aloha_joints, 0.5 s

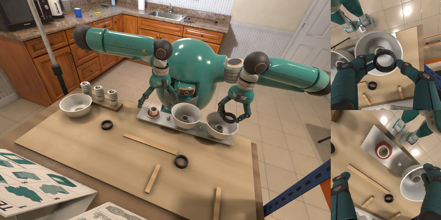R joints 126 59 -72 126 115 -89 -35, 338 -74 1023, 0 0 -100, -65 76 0, 126, tips 0 -87 138, 12 86 139, -12 86 139. L joints 104 89 -49 134 -62 101 141, 331 238 1036, 0 1 -100, 39 92 1, 45, tips 0 31 145, 12 -31 146, -12 -31 146. Torso joints 417. Base. Camera 878 64 1462, -74 -14 -65, -26 96 9
[1.819, 1.561, -0.859, 2.343, -1.074, 1.760, 2.468, 0.36, 0.000, 0.031, 0.145, 0.012, -0.031, 0.146, -0.012, -0.031, 0.146, 2.198, 1.036, -1.248, 2.203, 2.005, -1.561, -0.605, 1.00, 0.000, -0.087, 0.138, 0.012, 0.086, 0.139, -0.012, 0.086, 0.139, 0.417, 0.000, 0.000, 0.000]

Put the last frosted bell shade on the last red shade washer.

[1.752, 1.503, -0.937, 2.419, -1.195, 1.657, 2.764, 0.24, 0.000, 0.010, 0.139, 0.012, -0.014, 0.142, -0.012, -0.015, 0.142, 2.071, 1.509, -1.219, 2.273, 2.020, -1.626, -0.912, 1.00, 0.000, -0.087, 0.138, 0.012, 0.086, 0.139, -0.012, 0.086, 0.140, 0.418, 0.000, 0.000, 0.000]
